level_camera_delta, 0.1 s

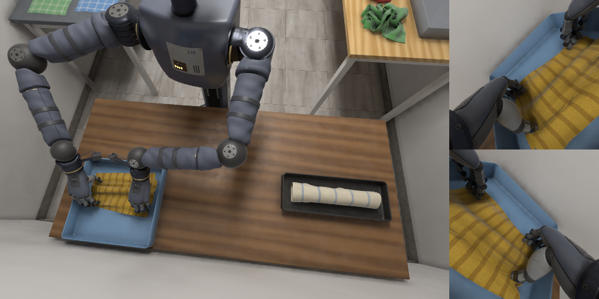R -544 854 114, 1 100 -5, 7 -5 -100, 70, tips 16 3 125, 21 89 126, 4 88 125, -13 84 121, -27 86 109. L -349 854 95, -1 100 -4, 27 4 96, 73, tips 16 -3 125, 21 -91 126, 4 -90 125, -13 -86 122, -27 -85 110. Base. Camera 877, -3 95 32, 100 3 0

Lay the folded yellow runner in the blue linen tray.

R499503499499500500498t499502500i500501500m500500500r500500500 L499500499500500500500t499500500i500500500m500500500r500500500l499496499 B500500500
